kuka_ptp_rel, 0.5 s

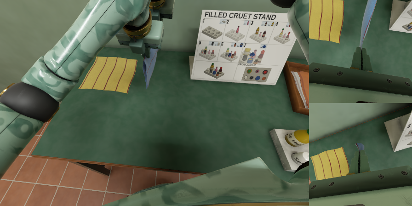R joints 116 19 -111 71 -125 89 -127, 676 -176 1054, 45 -23 -86, -45 -90 1, 2. L joints 78 -6 -54 89 94 -136 95, 518 -90 1053, 38 -20 -90, -45 -89 1, 2. Torso joints 303. Base. Head -15 56. Camera 149 -18 1326, 54 -14 -83, -26 -97 0

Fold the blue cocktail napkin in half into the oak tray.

R: PTP_REL {A1 4.93, A2 -3.51, A3 0.46, A4 0.31, A5 1.19, A6 6.92, A7 1.11}
R: GRIP(5.4)
L: PTP_REL {A1 8.39, A2 7.83, A3 -2.29, A4 6.76, A5 14.63, A6 -0.89, A7 4.52}
L: GRIP(0.0)
